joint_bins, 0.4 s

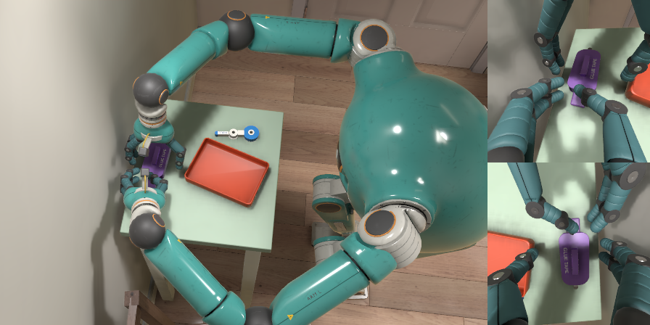R joints 118 36 -56 71 -93 96 -111, 605 16 855, 4 20 -98, 99 -15 1, 94, tips 0 -56 145, 12 55 147, -12 55 147. L joints 88 56 -34 88 -79 64 -139, 633 58 851, 19 -78 -59, -98 -10 -19, 14, tips 0 16 146, 12 -15 146, -12 -15 146. Torso joints 298. Base. Camera 422 609 2059, -2 -44 -90, -100 -2 3

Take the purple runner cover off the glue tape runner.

126 127 127 126 127 126 124 167 128 134 128 128 125 128 128 125 128 127 128 129 126 129 129 125 28 128 128 128 128 128 128 128 128 128 128 128 128 128
